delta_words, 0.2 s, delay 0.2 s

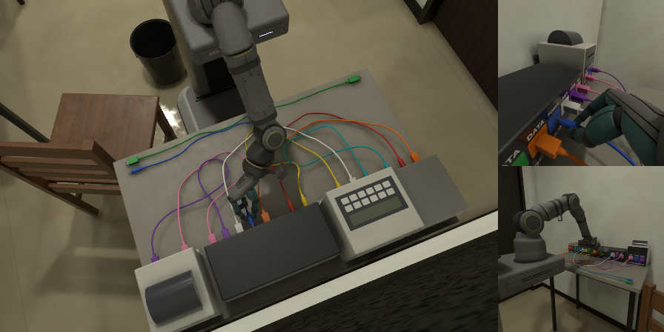R -47 924 211, 22 76 -61, -94 0 -35, 2, tips 14 29 104, 13 48 105, 6 38 53. Base. Camera 974, -5 94 35, 100 5 0

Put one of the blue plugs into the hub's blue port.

R right 4 near 7 cw 4 close 2t501509498i501491497m500500500 B500500500
